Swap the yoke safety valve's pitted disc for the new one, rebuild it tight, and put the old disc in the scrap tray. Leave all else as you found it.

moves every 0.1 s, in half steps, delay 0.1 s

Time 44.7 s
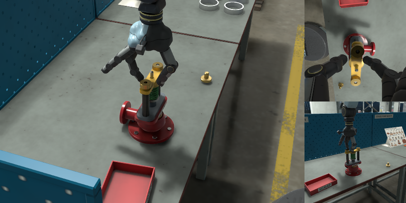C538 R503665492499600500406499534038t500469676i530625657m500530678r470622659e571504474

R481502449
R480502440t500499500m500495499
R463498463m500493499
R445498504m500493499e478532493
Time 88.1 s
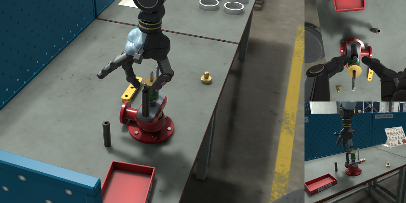C538 R498672489495600502406495534032t500471676i530624657m500526678r470621660e568509471

R500512500m500495500
Rt500505500m500495500
Rt500505500m500495500
Rt500505500m500495500
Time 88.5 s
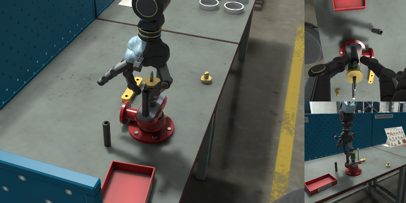C538 R498674489495600502406494534022t500476676i530624657m500521678r470621661e567511472

Rt500505500m500495500
Rt500501500m500498499
Rt500503498i500498502m500493497r500502498
Rt500507497i500493506m500487495r500499501
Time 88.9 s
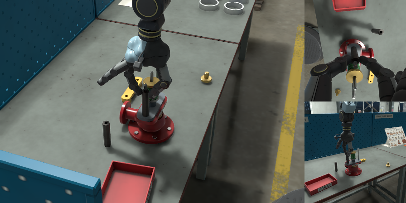C538 R498674489495600502406494534017t500478676i530624657m500519679r470621661e567510472

Rt500510496m500484494r500495504
R502496501i500492506m500486494r500493506
R502478501i500492506m500486495r500492506
R500454500i500492506r500493505
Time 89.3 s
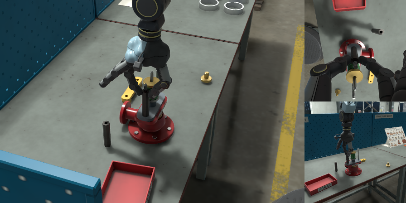C538 R498674489495600502406494534015t500479676i530616664m500517678r470615665e568510472

R500432500i500492505r500495503
R502420501i500492505e537452487
R502416501i500492505r500501499
R501416498i500492505
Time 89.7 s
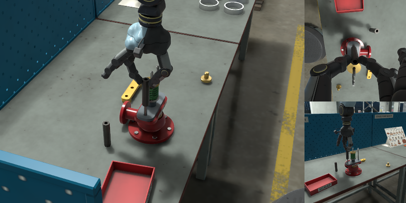C538 R498660490494600502406494534015t500479676i530607670m500517678r470604673e575500470

R500416500i500492504
R502418504
R514426515
R526438532i500496501
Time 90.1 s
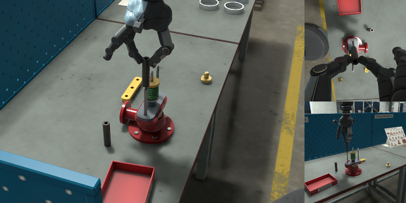C538 R499643490494600502406494534015t500479676i530598675m500517678r470603673e583490470

R544472558
R560508577
R564540582
R562554578
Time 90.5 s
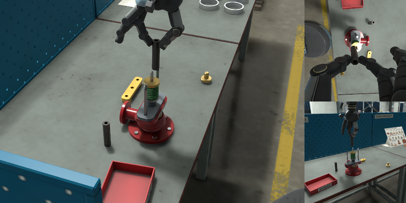C538 R508640502494600502406494534015t500479676i530594676m500517678r470603673e587485479

R559568571
R556574569e472522551
R553580566
R549582561
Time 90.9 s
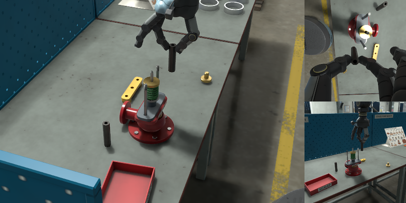C538 R520654517495600502406494534015t500479676i530594676m500517678r470603673e581489490

R546588556
R541592553
R537598545
R530602537
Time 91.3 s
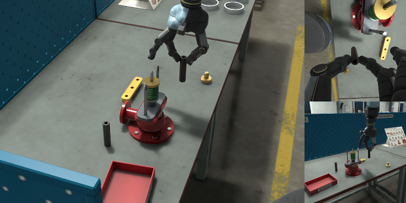C538 R529673528495600502406495534015t500479676i530594676m500517678r470603673e573500506

R523602527
R514596518
R508576509
R505552504
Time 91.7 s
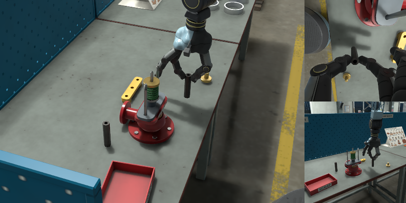C538 R533694533495600502406495534015t500479676i530594676m500517678r470603673e565515517

R500528500
R500514500
hold
hold
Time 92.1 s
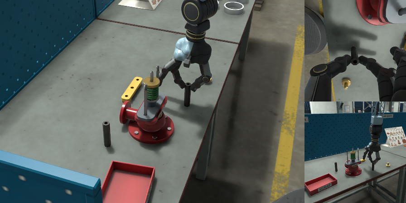C538 R533699533495600502406494534015t500479675i530594676m500517678r470603673e564518519

Rt500505499m500493498r500503499
Rt500499500m500499500r500501500
Rm500501500
Rt500499500
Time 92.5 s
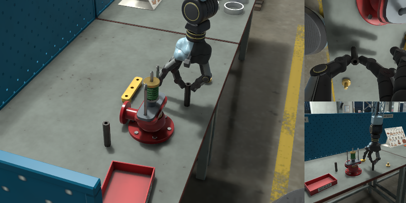C538 R533699533494600502406494534017t500478676i530594676m500518678r470605672e564518519

R500500500t500499500m500501500
R500494500t500499500i500502499m500501500r500502499
R500480500t500495500i500506498m500506500r500505497
R500462500t500493500i500517491m500507500r500513491
